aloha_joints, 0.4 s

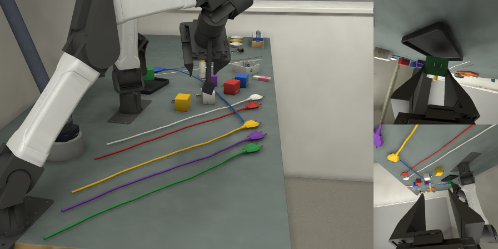R joints 50 40 44 68 46 -54, 314 148 981, -32 70 -64, -91 -42 -1, 56. L joints -129 -13 136 60 40 -93, 18 512 863, 61 46 -64, -60 80 -1, 49. Camera 553 -894 1297, -24 89 -39, 97 26 -1
[-2.255, -0.225, 2.369, 1.048, 0.702, -1.627, 0.65, 0.876, 0.701, 0.773, 1.190, 0.808, -0.935, 0.75]

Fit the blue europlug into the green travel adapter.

[-2.251, -0.182, 2.441, 0.931, 0.708, -1.628, 0.52, 0.876, 0.701, 0.772, 1.190, 0.808, -0.935, 0.75]
